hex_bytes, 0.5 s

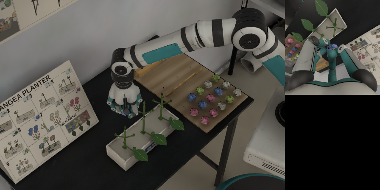R -64 1299 1037, 1 100 0, -66 1 75, 32, tips 0 -24 147, -11 4 126, 17 22 147, 12 -17 100, -25 -9 148. Base. Camera 1545, 0 76 65, 100 0 0

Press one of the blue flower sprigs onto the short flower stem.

84780097D800800800D00800800800800800800800800800800800800800800800800800800
